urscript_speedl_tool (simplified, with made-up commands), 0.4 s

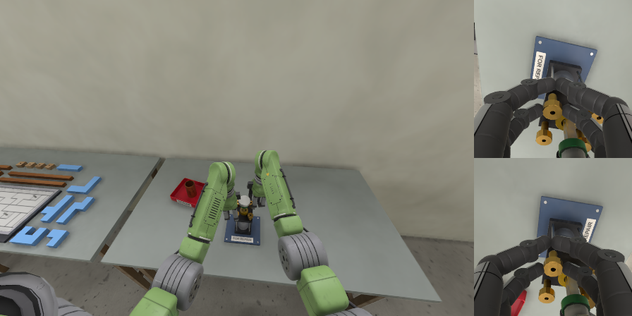R 83 663 468, -11 99 -1, 9 0 -100, 0, tips 18 -9 144, 18 6 142, -18 18 146, -18 -18 146. L -21 663 410, 12 99 2, -9 0 100, 0, tips 18 9 144, 18 -5 143, -18 -18 147, -18 18 147. Base. Camera 841, 0 65 76, 100 0 0

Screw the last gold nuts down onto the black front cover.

right: speedl(in_tool([0.003, 0.002, 0.010, -0.01, -0.01, -0.02]), a=5)
right: rq_move(194)
right: set_thumb([0.000, -0.041, 0.009])
right: set_index([0.000, 0.049, 0.012])
right: set_middle([0.000, 0.045, 0.012])
right: set_ring([0.000, -0.047, 0.012])
left: speedl(in_tool([0.001, 0.000, 0.012, 0.00, 0.00, 0.00]), a=5)
left: rq_move(177)
left: set_thumb([0.000, 0.047, 0.007])
left: set_index([0.000, -0.062, 0.011])
left: set_middle([0.000, -0.063, 0.010])
left: set_ring([0.000, 0.064, 0.011])
set_base([0.000, 0.000, 0.000])
